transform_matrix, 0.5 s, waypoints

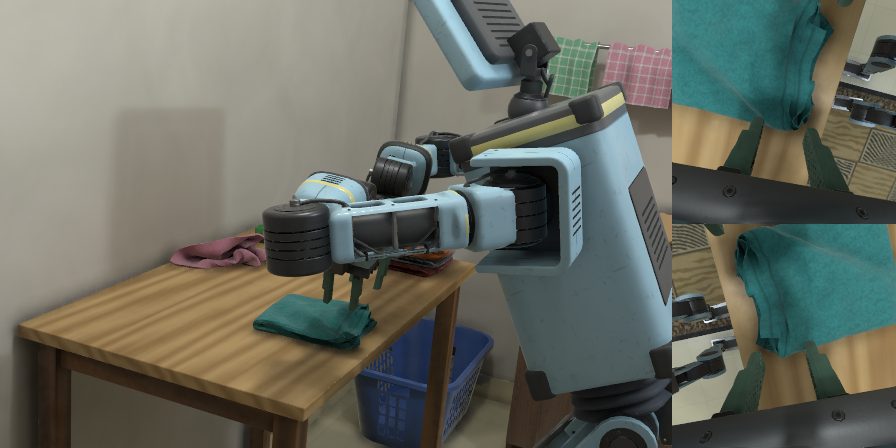R 384 -11 898, 9 20 -98, 100 0 9, 42. L 380 122 896, 9 -18 -98, -100 -1 -9, 42. Base. Camera -212 1579 1461, 37 -89 -26, -91 -41 8
right matrix: -0.016 0.996 0.088 0.384 0.980 -0.001 0.197 -0.011 0.197 0.089 -0.976 0.898; gripper: 0.042
left matrix: -0.008 -0.996 0.094 0.380 -0.983 -0.010 -0.184 0.122 0.185 -0.094 -0.978 0.896; gripper: 0.042
base: 0.000 0.000 0.000

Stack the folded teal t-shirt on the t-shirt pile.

right matrix: 0.001 1.000 0.008 0.437 0.980 -0.002 0.200 -0.012 0.200 0.007 -0.980 0.908; gripper: 0.046
left matrix: 0.009 -1.000 0.010 0.431 -0.982 -0.011 -0.190 0.123 0.190 -0.008 -0.982 0.907; gripper: 0.046
